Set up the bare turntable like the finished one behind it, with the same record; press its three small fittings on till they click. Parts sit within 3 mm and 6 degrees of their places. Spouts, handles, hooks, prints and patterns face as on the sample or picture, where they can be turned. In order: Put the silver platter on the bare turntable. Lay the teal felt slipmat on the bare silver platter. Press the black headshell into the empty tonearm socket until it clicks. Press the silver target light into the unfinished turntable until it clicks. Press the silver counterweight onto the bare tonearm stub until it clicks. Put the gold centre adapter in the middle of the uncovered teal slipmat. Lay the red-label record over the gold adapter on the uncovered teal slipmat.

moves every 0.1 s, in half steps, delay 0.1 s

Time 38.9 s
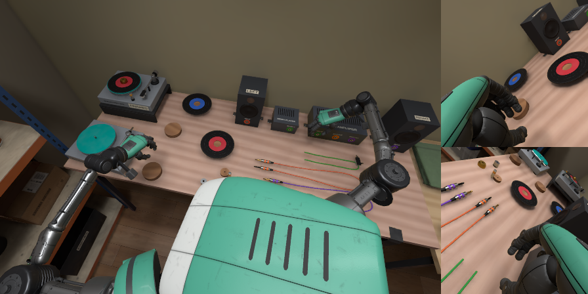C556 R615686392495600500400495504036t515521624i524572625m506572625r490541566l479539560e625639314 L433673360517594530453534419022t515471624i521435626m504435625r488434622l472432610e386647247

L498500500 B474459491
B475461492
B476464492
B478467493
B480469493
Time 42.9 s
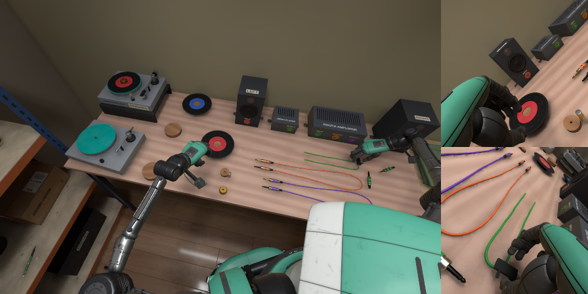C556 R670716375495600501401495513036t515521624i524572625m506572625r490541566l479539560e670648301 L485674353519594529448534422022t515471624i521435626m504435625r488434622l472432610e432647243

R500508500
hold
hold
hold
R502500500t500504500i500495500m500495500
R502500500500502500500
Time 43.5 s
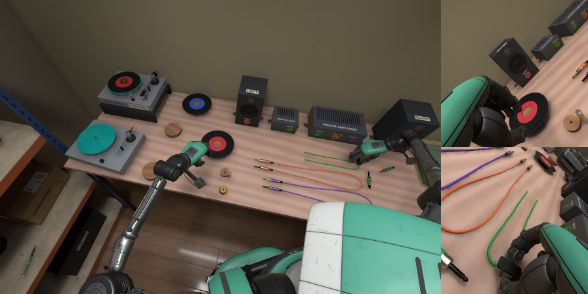C556 R670718375495600501401495513036t515521624i524572625m506572625r490541566l479539560e669650302 L485673353519594529448534422022t515471624i521435626m504435625r488434622l472432610e432647243

Rt500504500i500495500m500495500
R502498500t500503500i500495500m500495500
Rt500503500i500495500m500495500
Rt500503500i500495500m500495500
Rt500503500i500495500m500495500
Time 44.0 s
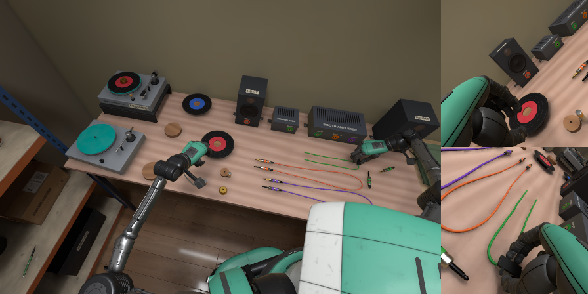C556 R671718375495600501401495514022t515527624i524564625m506564625r490541566l479539560e669650302 L485673353519594529448534422022t515471624i521435626m504435625r488434622l472432610e432647243

Rt500503500i500495500m500495500
Rt500503500i500495500m500495500
Rt499499500i500494500m500495500
Rt500505499i500498499m500498499l500500499
R500500500t501514496i499495497m500496497r500500497l500500498
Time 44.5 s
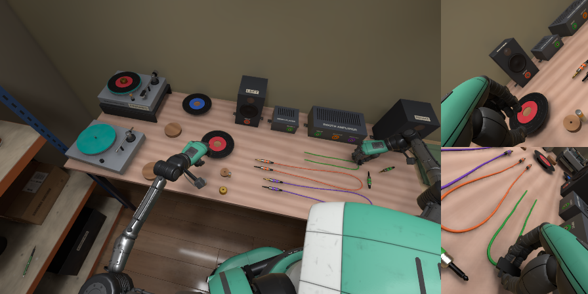C556 R670717375495600501401495514016t515527624i524558626m506558626r490541566l479539560e669650302 L485673353519594529448534422022t515471624i521435626m504435625r488434622l472432610e432647243

Rt502523493i498493497m499493496l500500497
Rt502522493i498491497m499492496r500500497
Ri498490496m499490495r500500497l501500497
Ri498488495r500500497 Lt515495500i500487501m500495502r499499500
Ri498489496r500500497l501501498 Lt538478492i502463498m499473506r499488502l499496500
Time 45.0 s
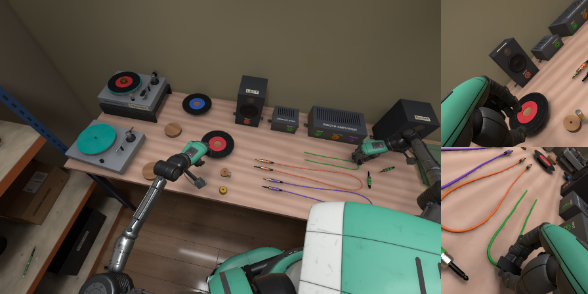C556 R671718375495600501401495514013t515531624i523558625m506558625r490540562l479539556e669650302 L485673353519594529448534422022t515471624i521434626m504435625r488434622l472432610e432647243

Rm500490496r500500497l500500498 Lt549459477i504439484m499441498r497457500l495485499
Lt537445462i504441476m500428483r496441490l490462490
Rr500501497l500500498 Lt505442455i503459474m501444477r496441478l489457482
Lt490461469m501472482r498464480l492466481
Lt488482487i500496496m501490491r499484489l498484488
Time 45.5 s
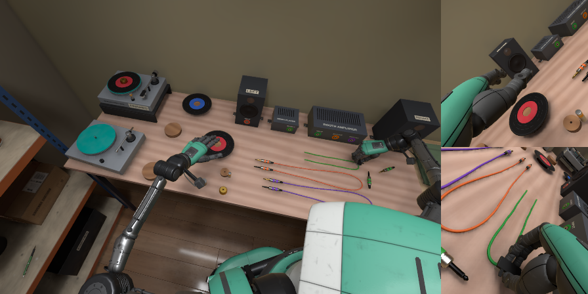C556 R671718375495600501401495514013t515530624i523558625m506558625r490541558l479540553e669650302 L485673353519594529448534422033t568407580i526362603m504356612r483369610l461392598e432647243

Rr499501498l500501499 Lt497500502i497506507m500502501r500494494l500492493
Lt497514510i491538525m499537517r501520512l501505503
Lt490528513i491569527m500586506r504571513l505540515
Rr500501499l500501499 Lt477540508i494576517m502594470r507596480l514574497
Lt468545496i500559501m502565453r506575454l515570470
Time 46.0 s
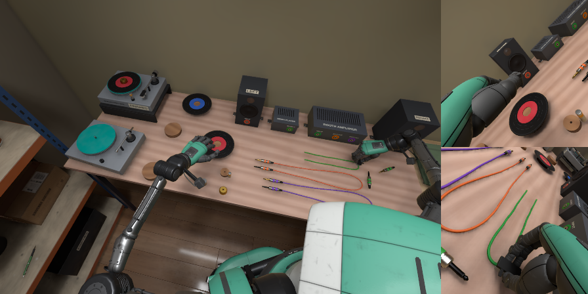C556 R670718375495600501401495514013t515530624i523558625m506558625r490542556l478541552e669650302 L485674353519594529448534422000t552416587i517408627m504414624r485406620l464404602e432647243

Lt475533493i501530496r504532452l506541460
Lt486516494i500511498l504510472
Lt494504496i500504499m500501494r500500492l504500488
R498498500 Lt498502499i500502500m500500496r500500497
R488492496502500500500 L504496502500502500500i500502499
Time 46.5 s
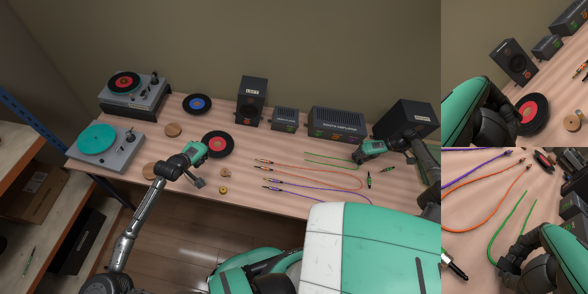C556 R670718375495600501401495514013t515530624i523558625m506558625r490543556l478541551e669650302 L485674353519594529448534422000t523453580i517450625m506457577r490460567l477461561e432647243

R474486492506502502500 L510494506500504500500t498502500
R448476487512504502500 L522492510500506500500
R422470481516506502500 L532492513500510500500
R398464474518508504500 L540494519498512500500
R381464470520508506500 L544498523498514500500i500498501
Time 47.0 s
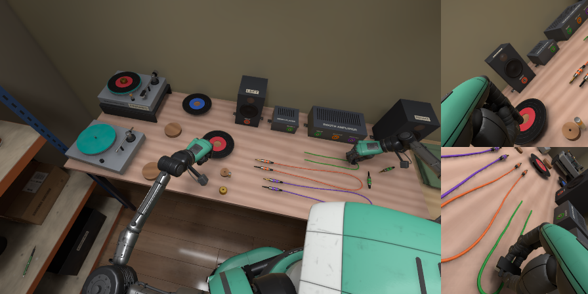C556 R658713373495599510402493516013t515530624i523558625m506558625r490543556l478541551e676641292 L491672355521594527444534425000t521456580i518454624m506456575r490460566l478461560e433648247

R371466468520510506500e515440452 L548504525498516500500
R369468468518510506500e509458460 L548506525498516500500
R371468470516510506500 L548508525498516500500
R371470470512508506500 L550510525496516500500
R372470472510508506500 L550510527496516500500
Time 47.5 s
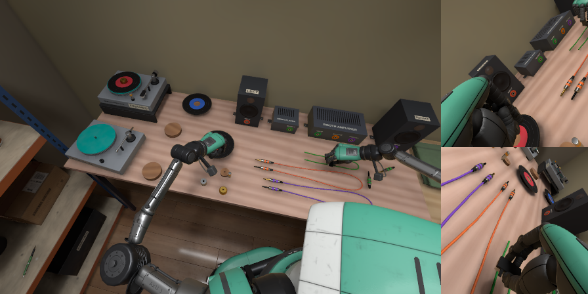C556 R625705366493596525404487523013t515530624i523558625m506558625r490543556l478541551e679627281 L503673361524595522434532433000t521456580i518452625m506456575r490460566l478461560e438651260

R372474472506508504500 L550510527496516500500
R374474472504508504500 L548510525494516500500e533500549
R374474472500508504500 L546510523494516500500
R374474472498508504500 L546510525494516498500
R374476474496510504500 L548514525492516498500
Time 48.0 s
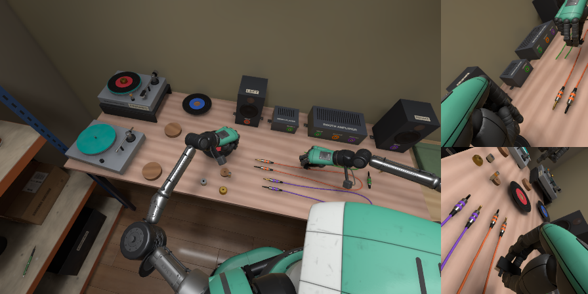C556 R592698359492595529406484528013t515530624i523558625m506558625r490543556l478541551e678628285 L516676367527596513424529442000t521456580i518452625m506456575r490460566l478461560e446653274

R374472478494512504500e459646561 L550512527492516498500
R374472480492512502500e431662569 L550514529492516498500
R374474478488512500500e401648578 L550514527492516496500
R370472476486510500500e379612586 L548512527492516496500
R368474474482508500500 L548514527490518496500
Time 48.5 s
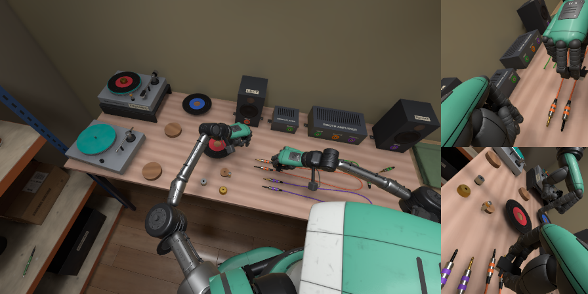C556 R559692353493597522409485538013t515530624i523558625m506558625r490543556l478541551e665662302 L529680374530595501417527451000t521456580i518452625m506456575r490460566l478461560e460654287

R370476474480506500500 L548514527490518496500
R382478476480506498500 L544512525490516498500
R398480478482506498500 L538510519492512498500
R426484483486504498500 L528508514494508498500
R452490489490504500500 L518504510496506498500
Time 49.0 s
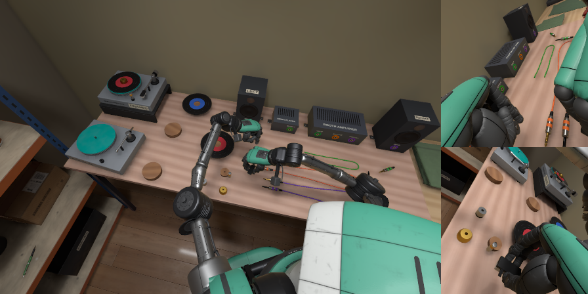C556 R529686347495600506411493546013t515530624i523558625m506558625r490543556l478541551e631675320 L541683380532594488411525461000t521456580i518452625m506456575r490460566l478461560e479652298

R478496494 L510500506
R492498498 L504500500
hold
hold
L500500500
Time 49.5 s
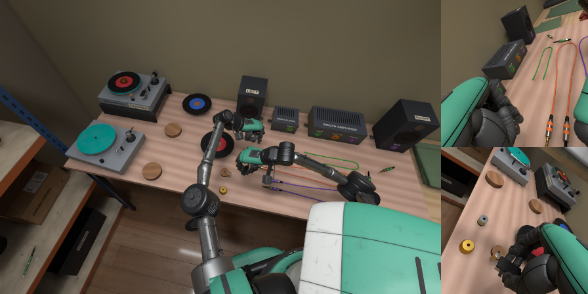C556 R524685346495600503412495547013t515530624i523558625m506558625r490543556l478541551e623675323 L543684380532594487411525463000t521456580i518452625m506456575r490460566l478461560e484650300

B502503501
B506508502
B510516503
B515523504
B519529506
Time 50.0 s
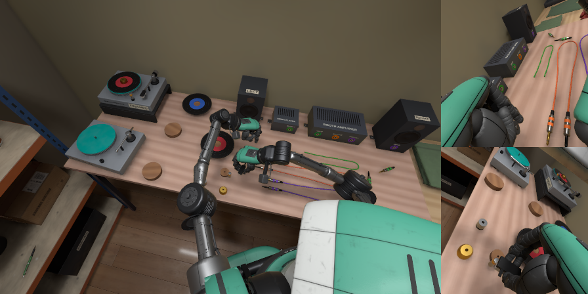C556 R520685347495600503412494547013t515530624i523558625m506558625r490543556l478541551e620675324 L538684382532594487411525462000t521456580i518452625m506456575r490460566l478461560e481650301

B523535507
B527541508
B530546509
B533550510
B535554511
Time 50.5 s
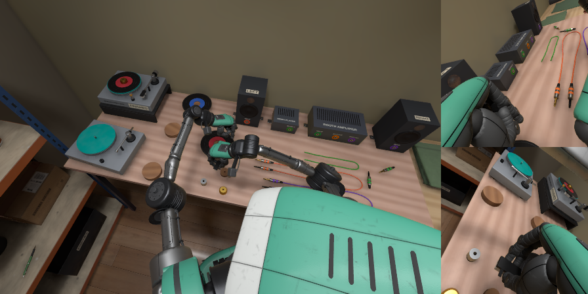C556 R493685353495600503410494544013t515530624i523558625m506558625r490543556l478541551e596675332 L510684388532594488412525460000t521456580i518452625m506456575r490460566l478461560e457650305

B537557512
B539559512
B540561512
B541562512
B540563513
